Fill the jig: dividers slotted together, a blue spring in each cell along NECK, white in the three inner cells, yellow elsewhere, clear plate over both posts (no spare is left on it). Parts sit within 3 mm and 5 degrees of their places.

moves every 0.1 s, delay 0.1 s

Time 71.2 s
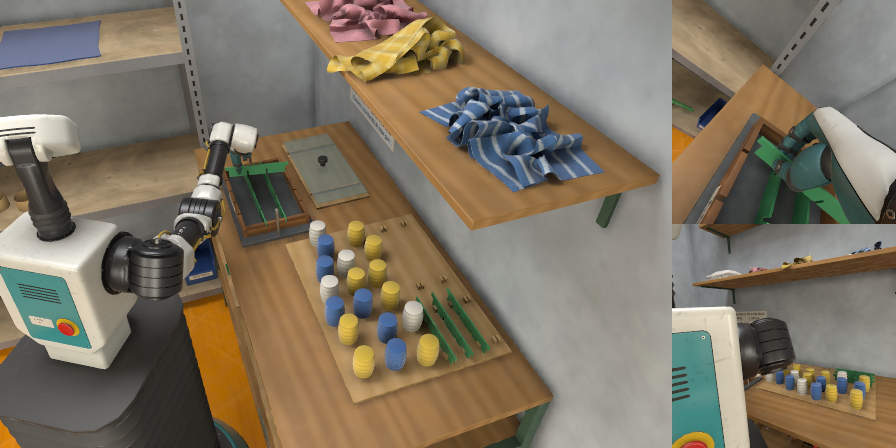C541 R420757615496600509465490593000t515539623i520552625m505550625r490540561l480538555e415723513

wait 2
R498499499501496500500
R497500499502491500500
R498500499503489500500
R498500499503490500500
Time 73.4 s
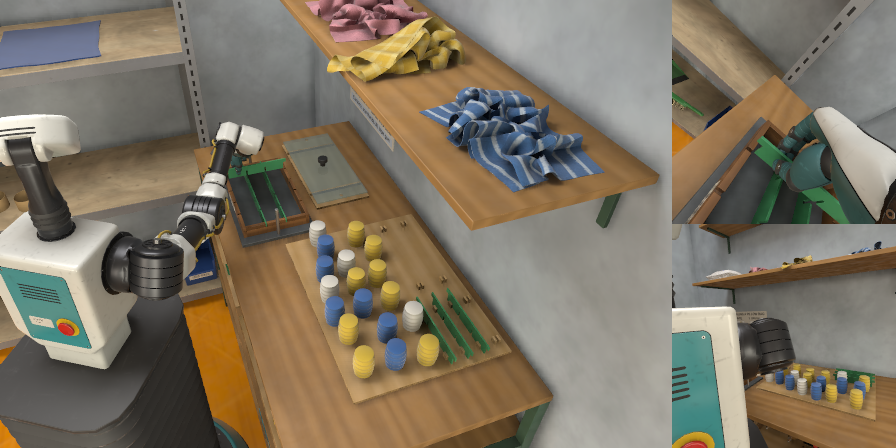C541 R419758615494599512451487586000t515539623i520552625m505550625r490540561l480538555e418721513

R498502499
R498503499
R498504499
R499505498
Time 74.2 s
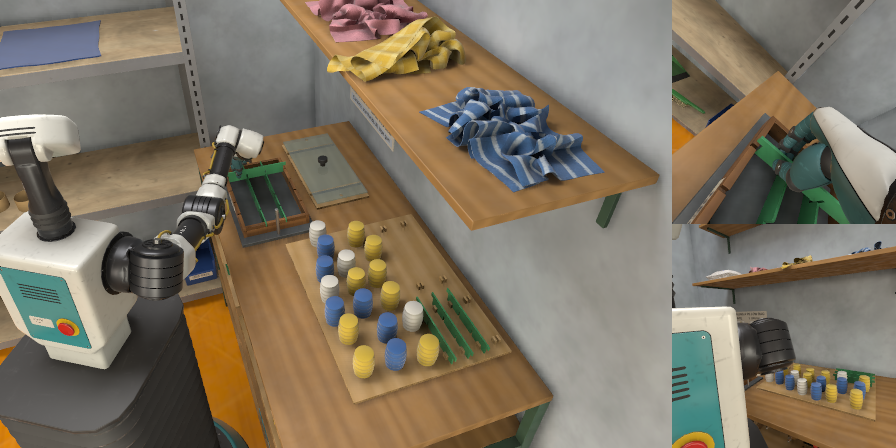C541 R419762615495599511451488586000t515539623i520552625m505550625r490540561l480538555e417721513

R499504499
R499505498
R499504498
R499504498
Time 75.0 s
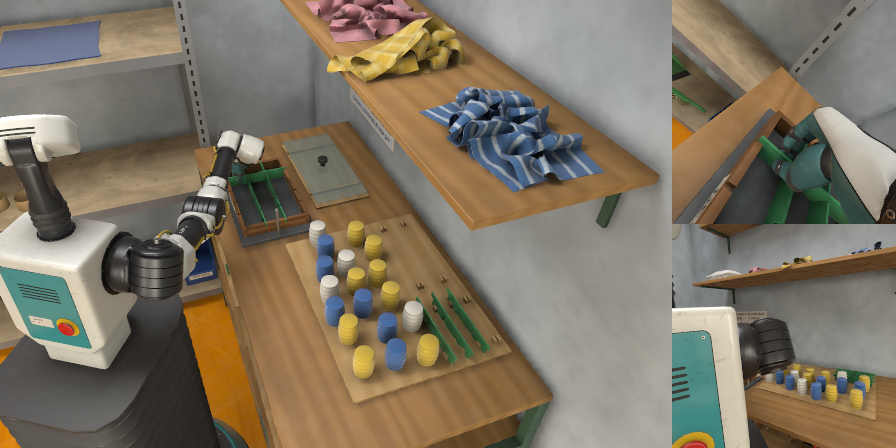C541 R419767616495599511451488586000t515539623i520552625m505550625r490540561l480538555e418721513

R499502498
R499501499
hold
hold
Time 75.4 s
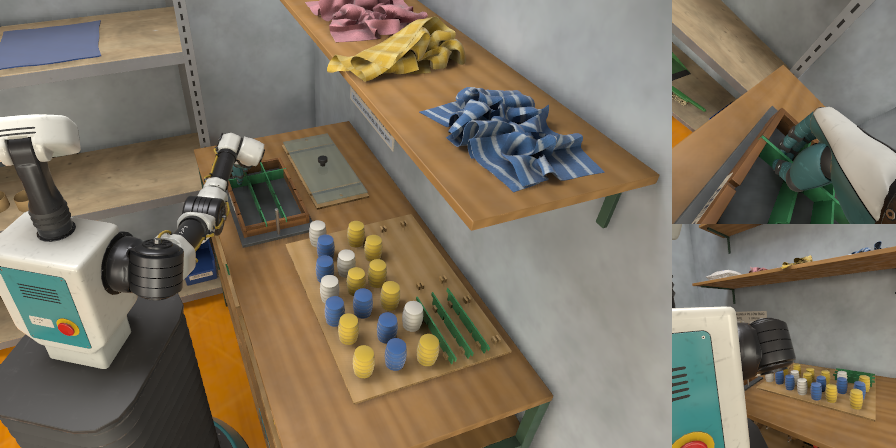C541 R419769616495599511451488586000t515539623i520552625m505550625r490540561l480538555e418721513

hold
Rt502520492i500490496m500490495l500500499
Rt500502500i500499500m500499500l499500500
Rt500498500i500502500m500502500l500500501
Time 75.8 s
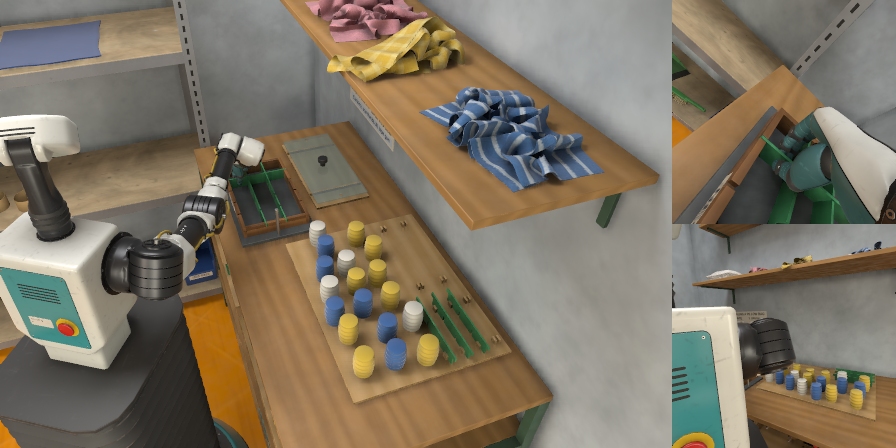C541 R419769616495599511451488586000t515538623i520552625m507550625r490540560l479538554e418721513

R498500498t500497500i499504500m498504500l501500500
Rt500492500i499511501m499512500r500500501l501500501
Rt500482500i501519500m499518499r500500502l500501503
Rt500487500i503515500m500517500
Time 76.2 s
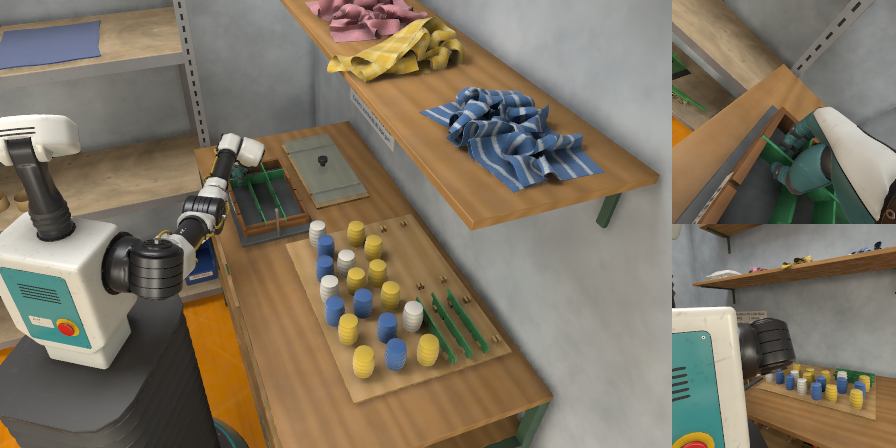C541 R419769616495599511451488586012t515532624i519560626m505558625r490540561l479538555e418721513

Rt500493500m501510500r500500502l500501503
Ri503502500r500500502
Rr500500502
R499495498r500500502l500500501
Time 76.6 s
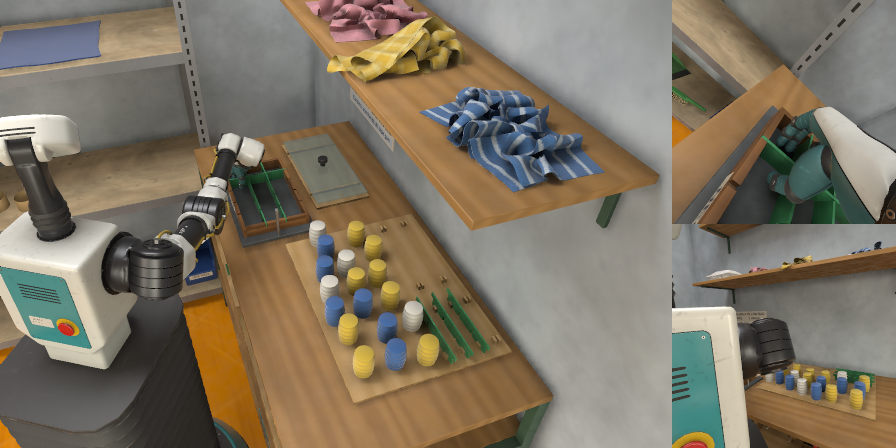C541 R419769616495599511451488586035t515522624i523572625m506571625r490540564l479539559e418721513

R499490498r500500502
R499483499
R499478499
R499474499500499500500
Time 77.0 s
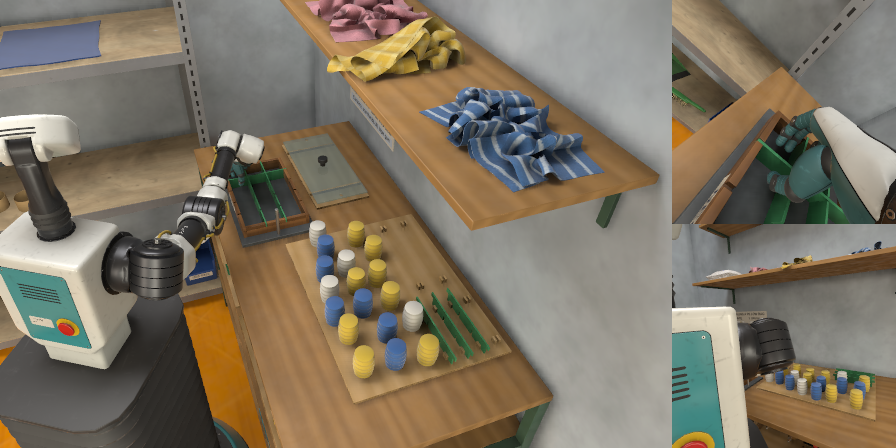C541 R419766615495599511451488586035t515522624i523572625m506571625r490540566l479539559e418722513

R498474498
R499479499
R499488499
hold
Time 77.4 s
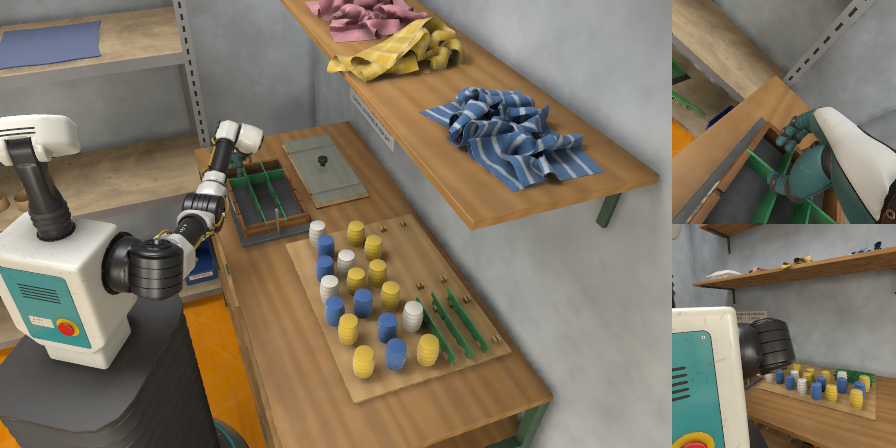C541 R419757616495599511450488586035t515522624i523572625m506571625r490540566l479539559e418720514

hold
B500500499
B501504490
B502511474
B504517461
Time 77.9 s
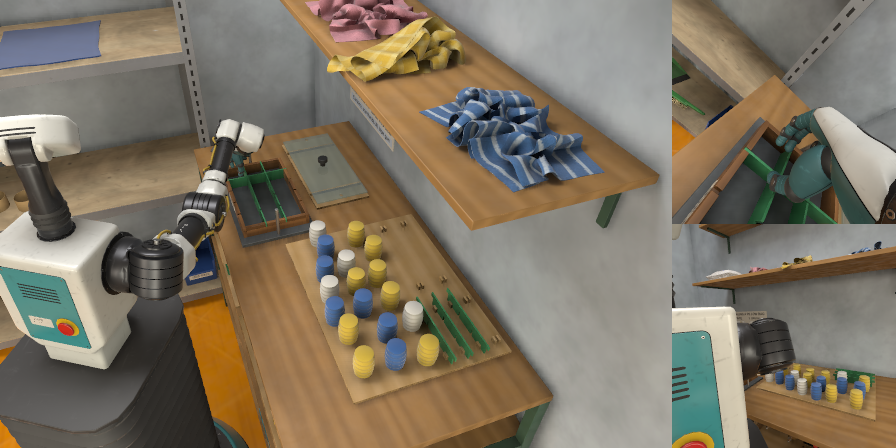C541 R421757615495599511451488586035t515522624i523572625m506571625r490540566l479539559e418719514

B504518458
B503513469
B502506486
hold
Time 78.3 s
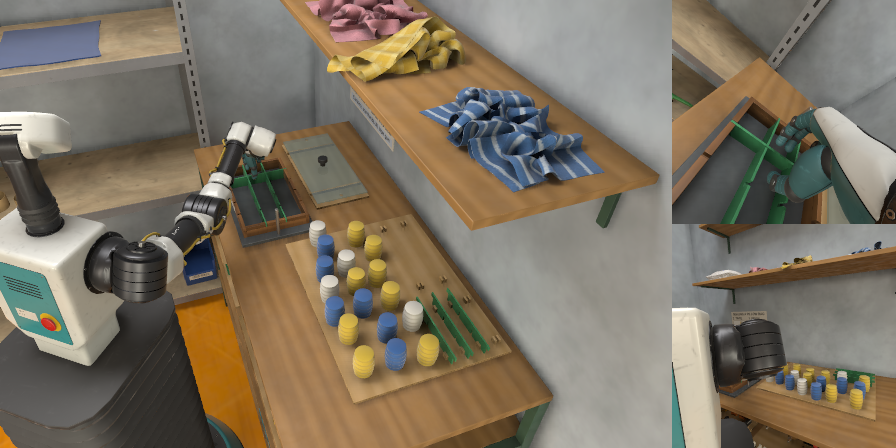C541 R432757612496599511460488591035t515522624i523572625m506571625r490540566l479539559e420719511

hold
hold
hold
hold
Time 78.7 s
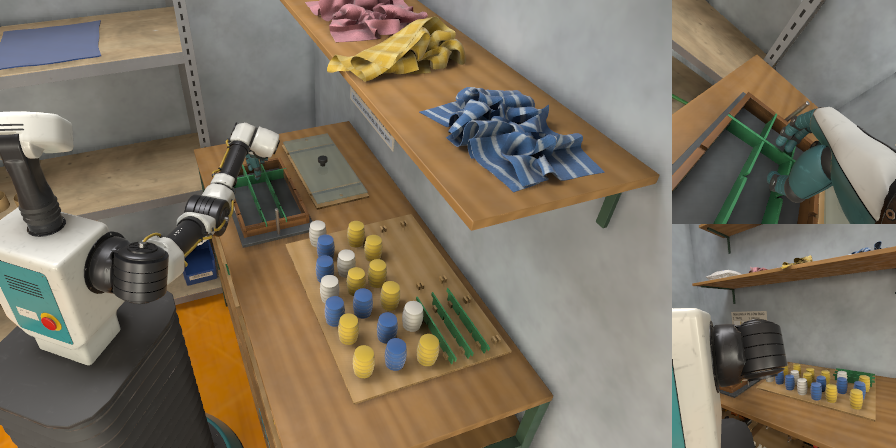C541 R435757611496599512462488592035t515522624i523572625m506571625r490540566l479539559e420720511

R502492495
R509487489
R518486481500501500500
R525489474500502500500
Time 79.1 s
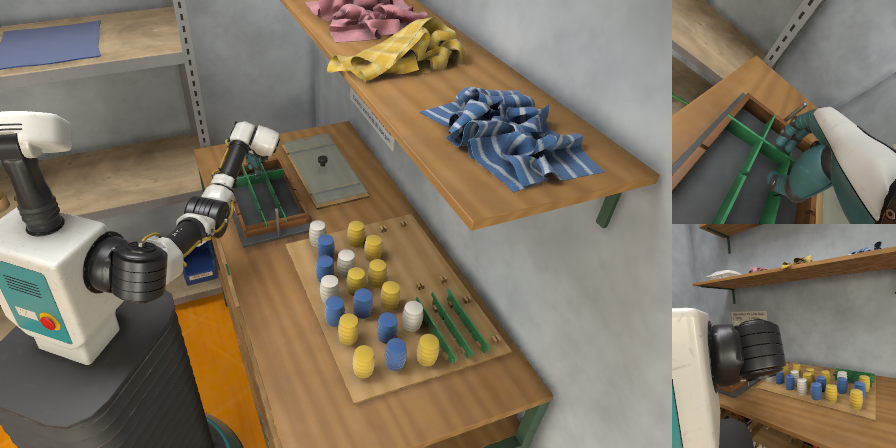C541 R436754610496599512461488591035t515522624i523572625m506571625r490540566l479539559e421721510

R533493467500504500500
R537496462500507500500
R540498459499510500500
R541498458499513501500
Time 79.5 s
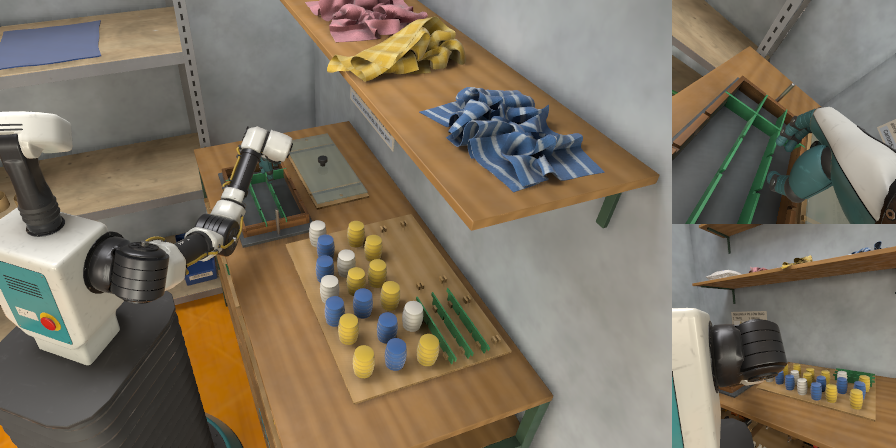C541 R447752600497599512465487593035t515522624i523572625m506571625r490540566l479539559e427732503

R542498458499515501500
R541499459499516500500
R541499459499516500500
R541499458499515500500
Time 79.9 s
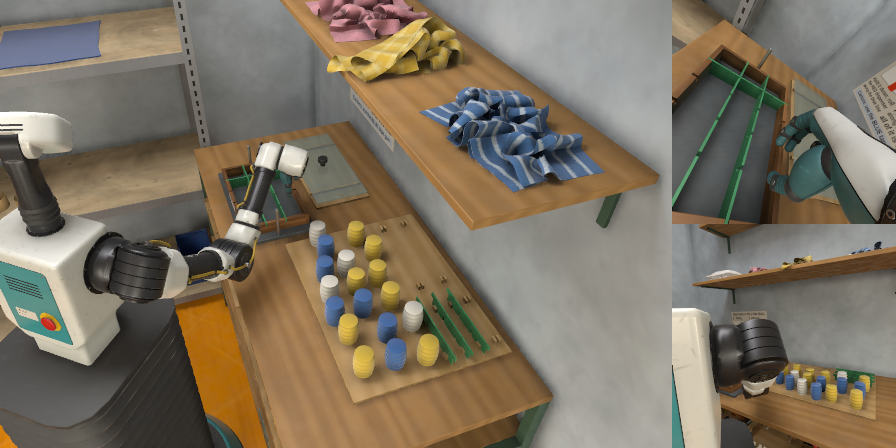C541 R466752582499599512486488598035t515522624i523572625m506571625r490540566l479539559e436743492

R541498458500515500500
R541498458500516500500
R541498459500516500500
R541499459499516500500
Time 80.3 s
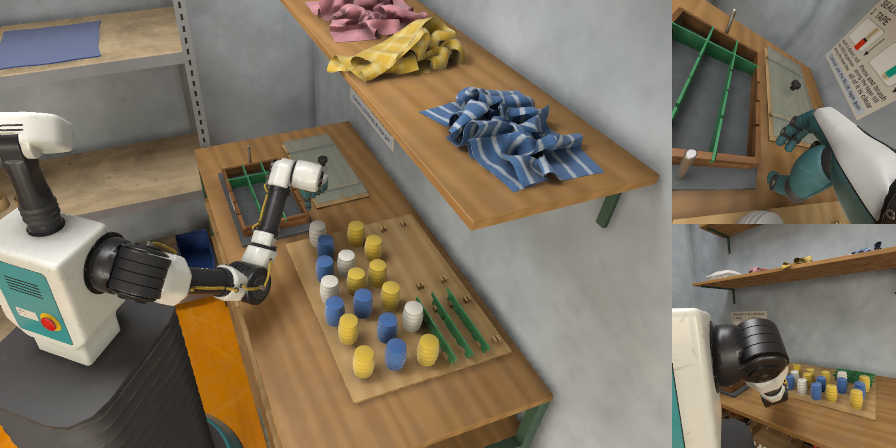C541 R484752566501599512507488599035t515522624i523572625m506571625r490540566l479539559e448748479

R541499459499515500500
R540499459500515500500
R541498459500516500500
R541498458500516500500
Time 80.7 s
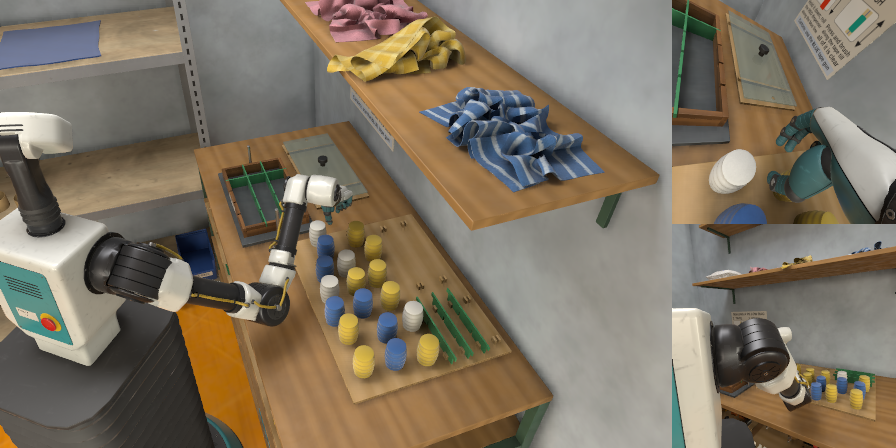C541 R501752550503599511528488595035t515522624i523572625m506571625r490540566l479539559e460749462

R541498459499516500500
R541498459499515500500
R541498459500515500500
R541498458500516500500
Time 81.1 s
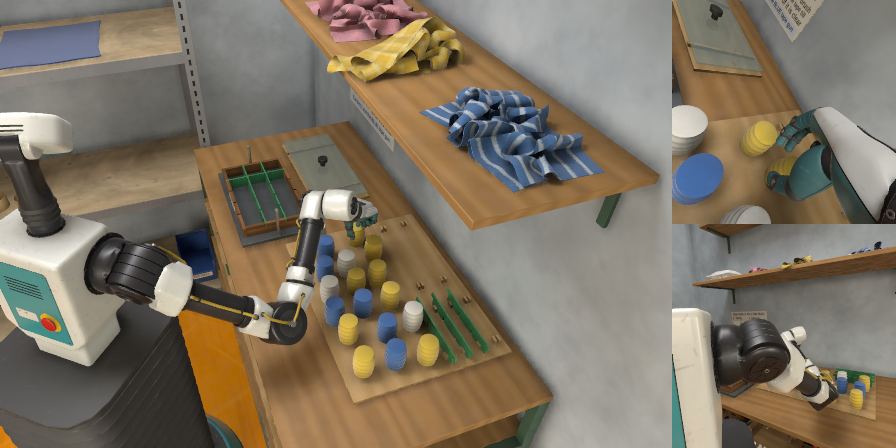C541 R518752534505599509549489587035t515522624i523572625m506571625r490540566l479539559e472743444

R541498458500516500500
R541498459500516500500
R541498459500516500500
R541498459500515500500
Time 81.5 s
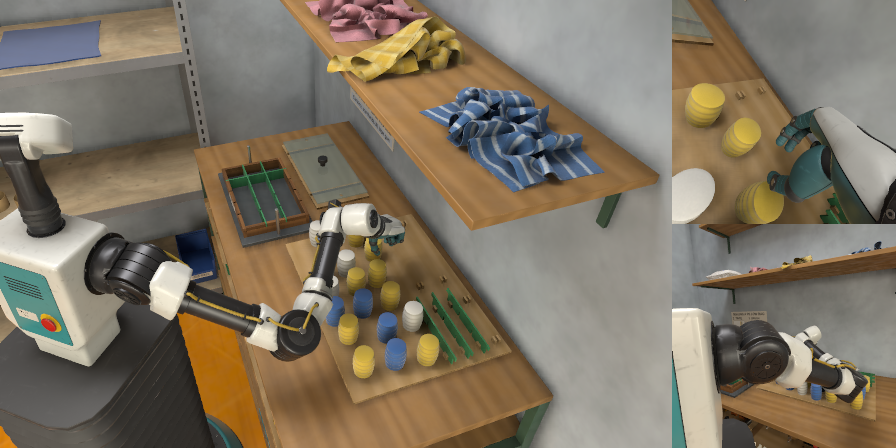C541 R536752517507599508566489574035t515522624i523572625m506571625r490540566l479539559e480730426

R541498459499515500500
R541498459499516500500
R541498459500516500500
R542498458500516499500
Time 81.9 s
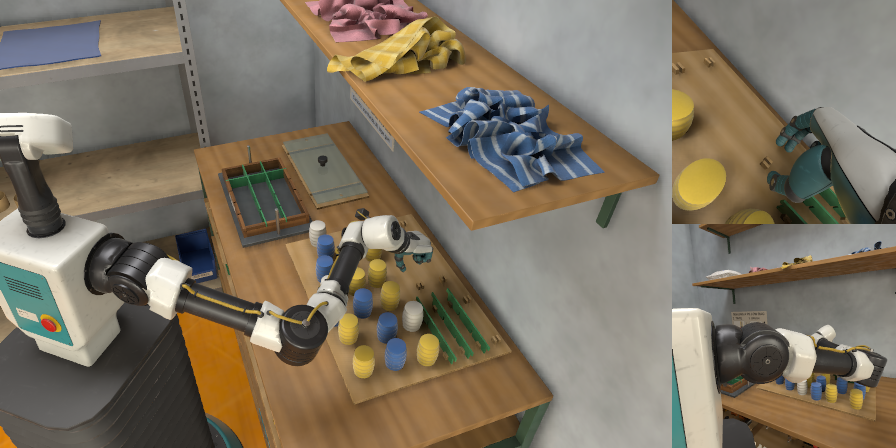C541 R553752502508600506581490558035t515522624i523572625m506571625r490540566l479539559e485715417

R541498458500514499500
R540498459500512500500
R536499462499509500500
R531503467499506500500
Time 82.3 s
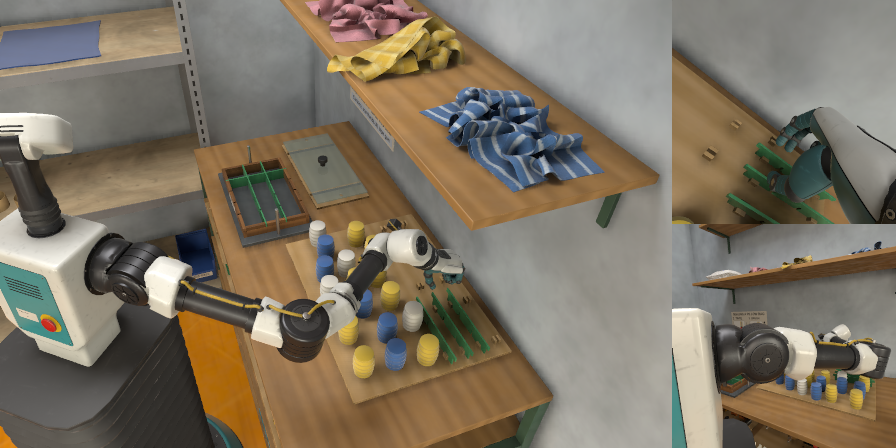C541 R571752485509599505591490541035t515522624i523572625m506571625r490540566l479539559e486711416

R524505474499504499500
R518506480
R511508486
R506509491
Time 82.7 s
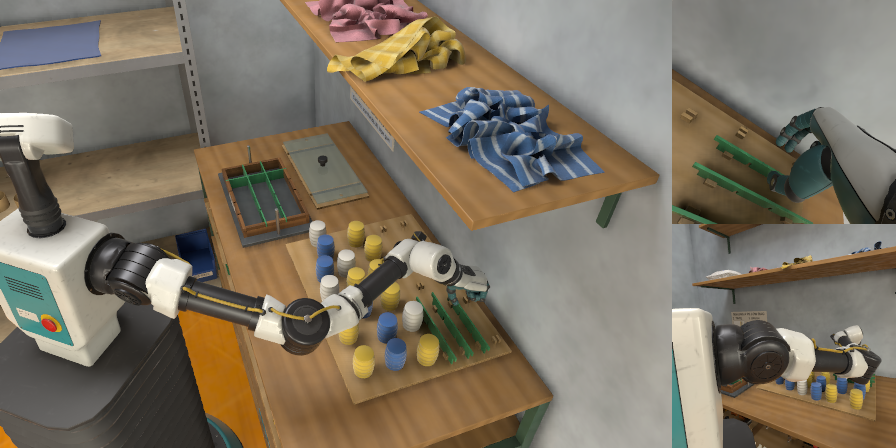C541 R583754474509600504593490535035t515522624i523572625m506571625r490540566l479539559e485717423

R501506496
hold
hold
R497498499
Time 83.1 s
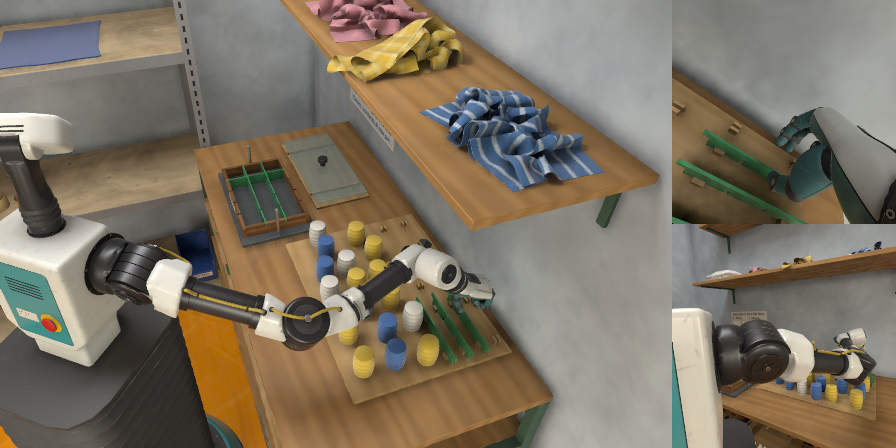C541 R585757472509600503593490536035t515522624i523572625m506571625r490540566l479539559e485718425

hold
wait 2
R496497499
hold
hold
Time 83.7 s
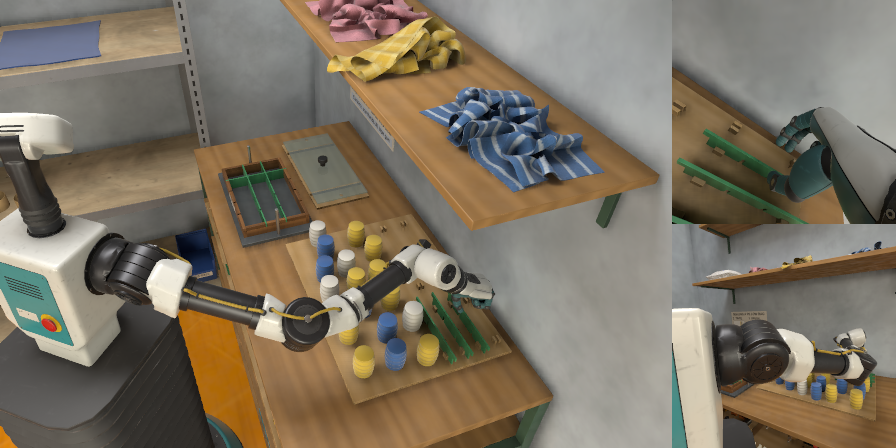C541 R585757472510599503593490535035t515522624i523572625m506571625r490540566l479539559e485718425

hold
R498510499t500504500i500496500m500496500
R500521499
R500527500i500496500m500496500
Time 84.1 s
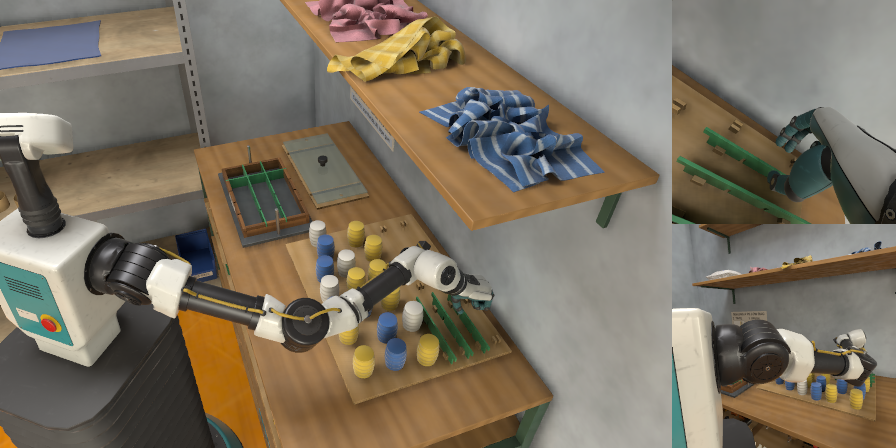C541 R585760472509600503593490536031t516524624i523570625m506570625r490540566l479539559e485719425

R499522500500500500500t499503500i500496500m500496500
R498517500i500496500m500496500
R498511499t500503500i500496500m500496500
R497505499t500503500i500496500m500496500
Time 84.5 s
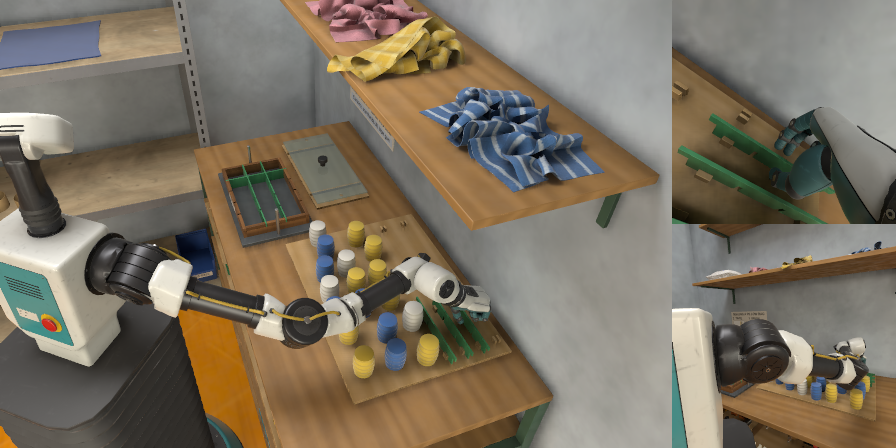C541 R586769472509600503593491535023t515527624i523565625m506565625r490540566l479539559e484723430

Ri500496500m500496500
R497498499t500503500i500495500m500496500
Rt500503500i500495500m500495500
Rt500503500i500495500m500495500
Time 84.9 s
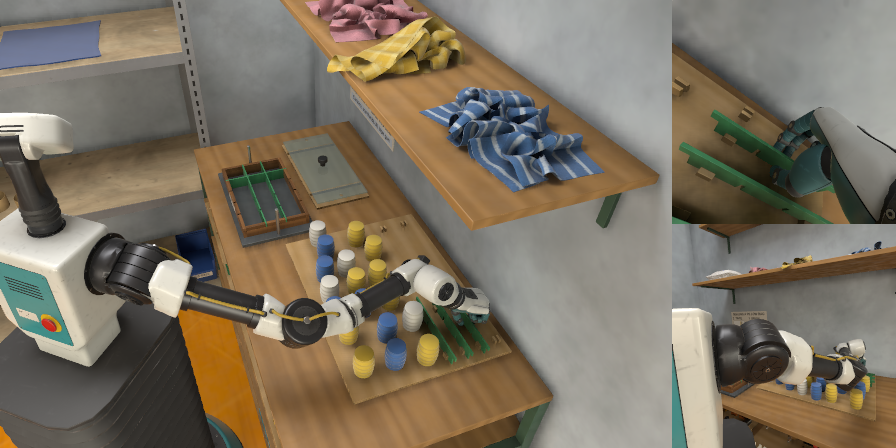C541 R585770472509600503593490535015t515530624i524560625m506560625r490540566l479539559e483724431

Rt500503500i500495500m500495500
Rt500498500i500495500m500495500
Ri500495500m500495500
Rt500502499i500498499m500499499
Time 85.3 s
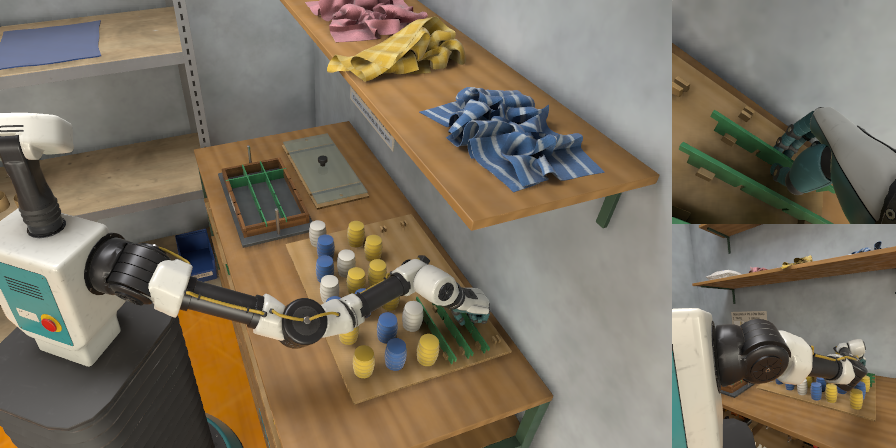C541 R585770472509600503593490535007t515532624i524554626m506554625r490540566l479539559e483724431

Rt501516496i498494497m499495497r500501498l500501499
Rt503529489i497488494m499489493r500500497l501500497
Rt504534483i496484491m499484490l501501497
Ri496483492r500500497
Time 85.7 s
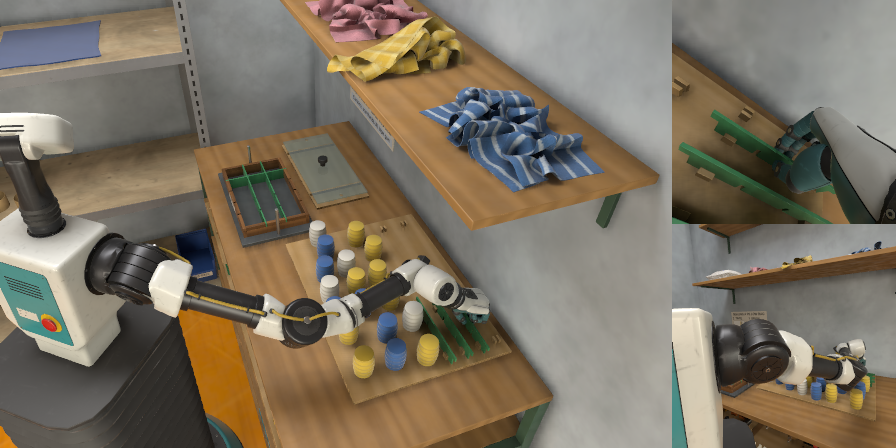C541 R585771472509600503593490535000t515538623i523552625m506552624r490540564l479539558e483724431

Rt504531484m499484490r500500497l501500498
Rl500500498
Ri495483491l501498498
hold
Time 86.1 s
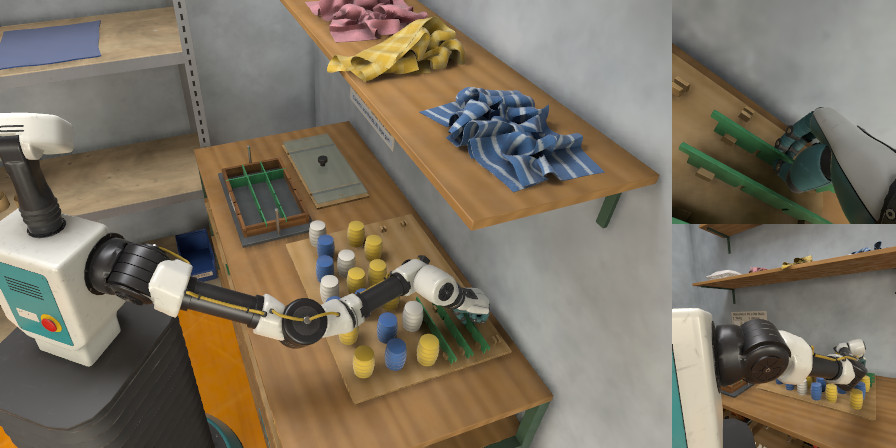C541 R585770472509600503593490535000t515539622i524552625m505552624r491540561l479539555e483724431

hold
Ri495483491l501500500
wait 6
R497488499
R497478499
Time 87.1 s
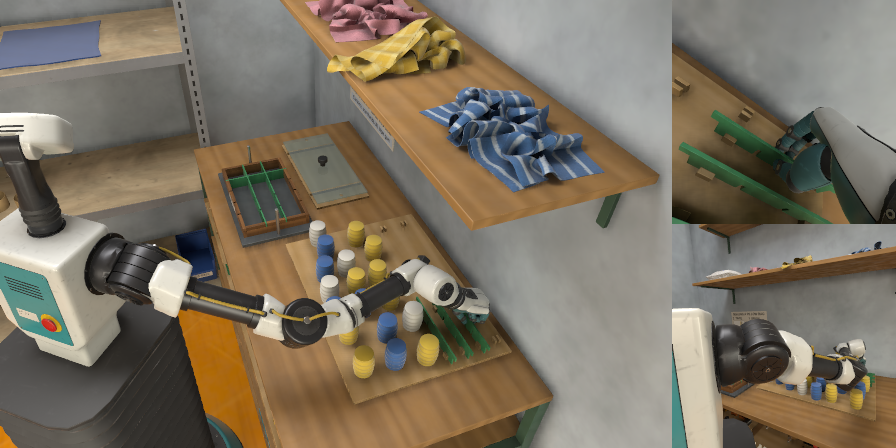C541 R585770472509600503593490536000t515539622i523552625m505552624r491540560l480538554e483724431

R497467499
R496461501
R489456510
R480457522501498500500
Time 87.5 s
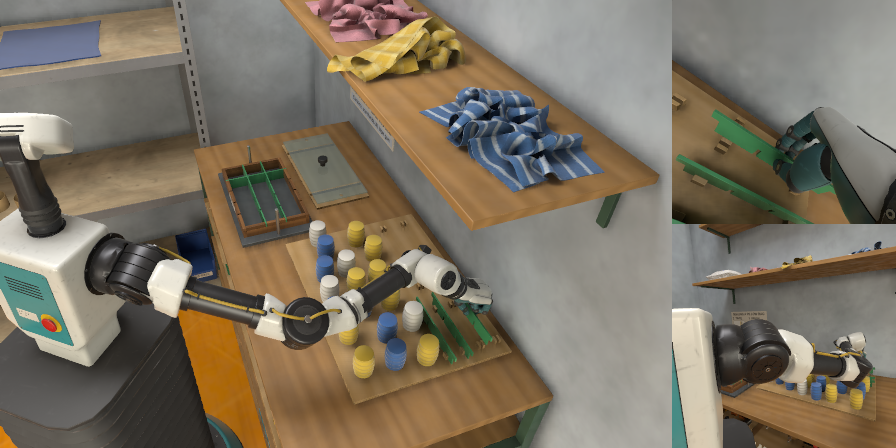C541 R585760473509600503593490535000t515539622i523552625m505552624r491540560l480538554e485720427

R470468534500495500500
R465481541500493501500
R463492544500490501500
R464497545500488500500
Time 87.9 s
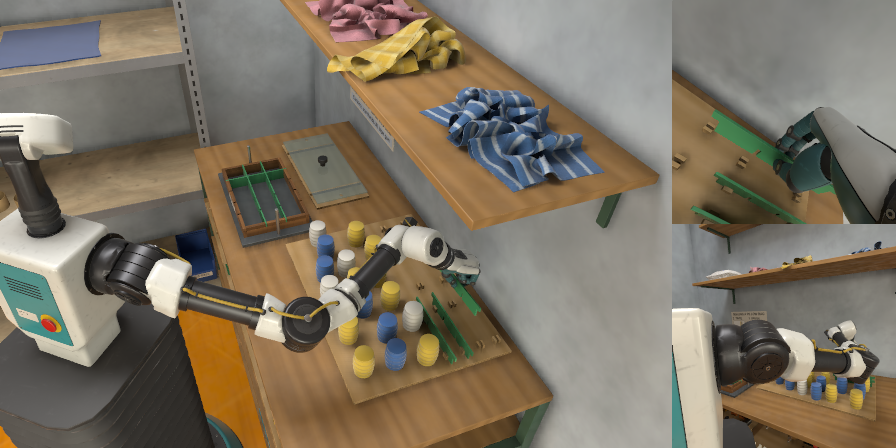C541 R575747485509600504591490540000t515539622i523552625m505552624r491540560l480538554e485717424

R463498545500487500500
R462499546500487500500
R461499546501487500500
R461499546501486500500
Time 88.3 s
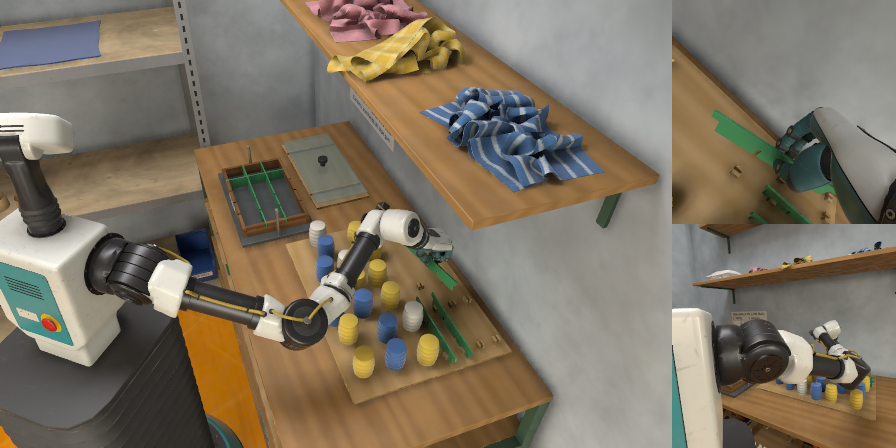C541 R561747503508600505583490555000t515539622i523552625m505552624r491540560l480538554e483724430

R461498545500486500500
R460498544500486501500
R460498544500486501500
R459499544500485500500
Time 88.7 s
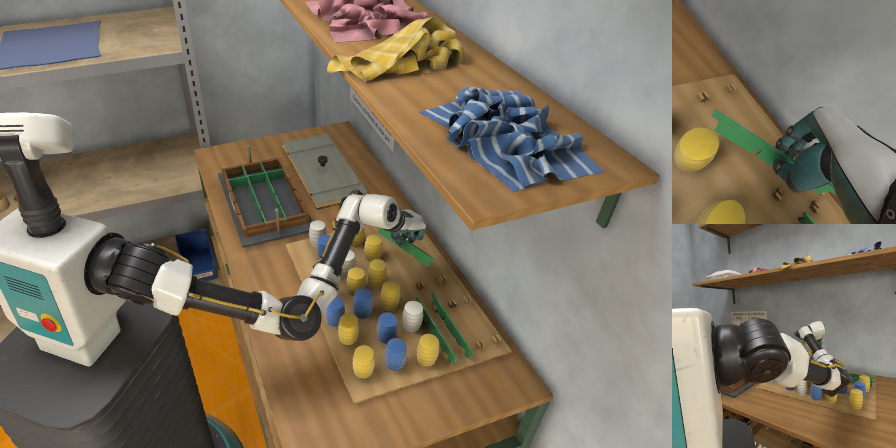C541 R545747521507600507571490570000t515539622i523552625m505552624r491540560l480538554e479733442

R459499543500485500500
R459499542500485500500
R459498542501485500500
R458498542501484500500
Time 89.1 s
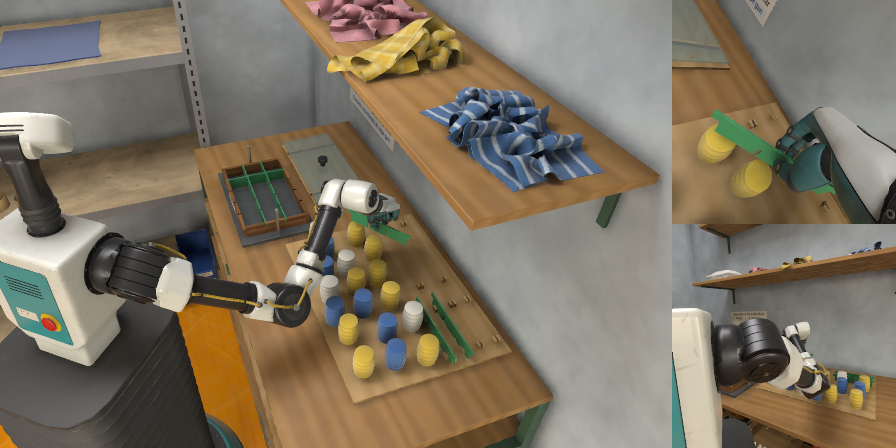C541 R529748538505600508555491583000t515539622i523552625m505552624r491540560l480538554e471739457

R457498541500484500500
R456499540500484500500
R455499540500483500500
R454499539500483500500
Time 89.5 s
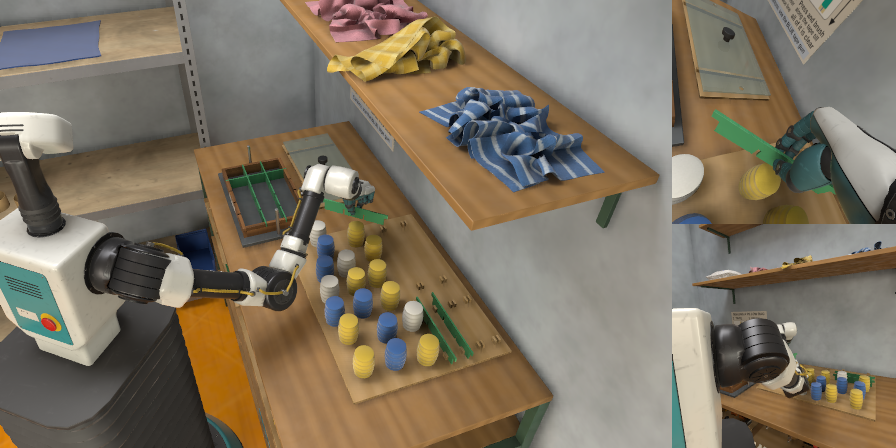C541 R514748553504600509538490592000t515539622i523552625m505552624r491540560l480538554e462741472

R454498537500482500500
R453498536501482500500
R452498536501481500500
R452499535500482500500
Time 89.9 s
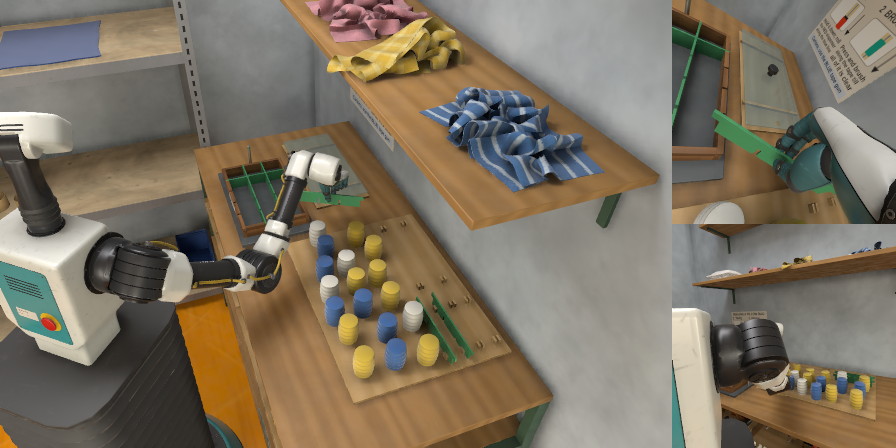C541 R493748570501600510512490599000t515539622i523552625m505552624r491540560l480538554e451740484

R451498534500483500500
R450498533500484500500
R449498533501484500500
R449499533501485500500
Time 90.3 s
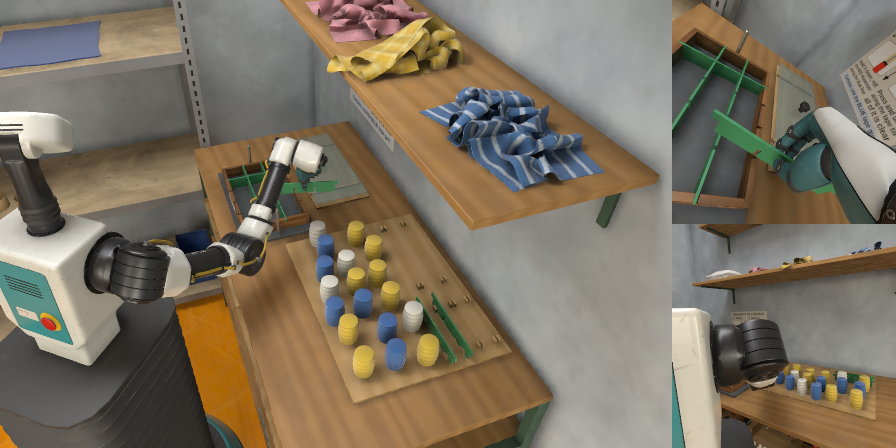C541 R474748584499600509488491599000t515539622i523552625m505552624r491540560l480538554e441736495

R451499533500487500500
R451500533500489500500
R455502529500492500500
R460506525501495500500
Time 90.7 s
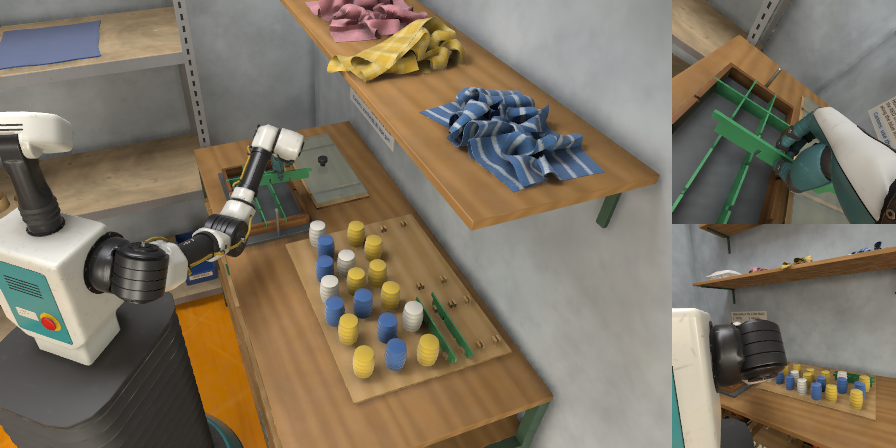C541 R454749597497600509470491595000t515539622i523552625m505552624r491540560l480538554e430728504

R469509519
R477512514501499500500
R486513508
R493512504
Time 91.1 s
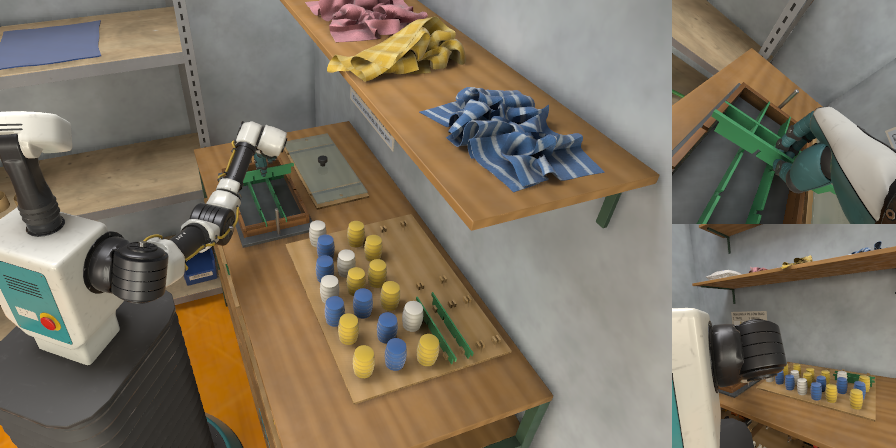C541 R441753605496600509465490593000t515539622i523552625m505552624r491540560l480538554e423724508

R497507501
hold
hold
R498498498
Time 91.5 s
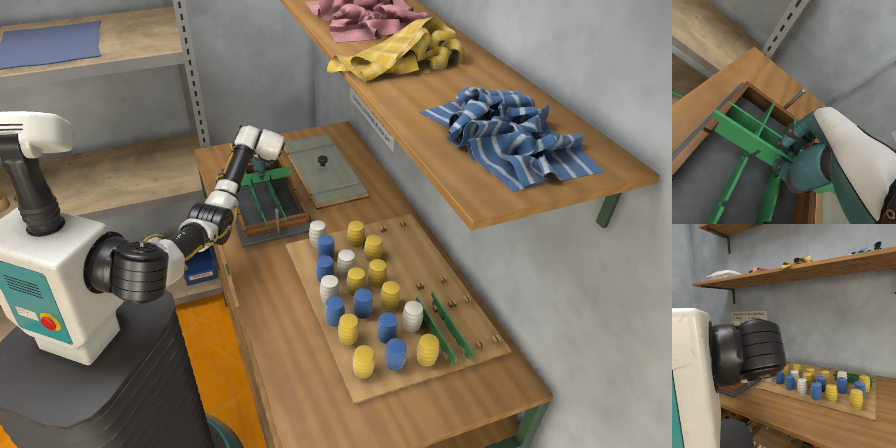C541 R440757607496599509465490593000t515539622i523552625m505552624r491540560l480538554e422724508

hold
R498499499
R497501500501499501500
R496502500501498502500
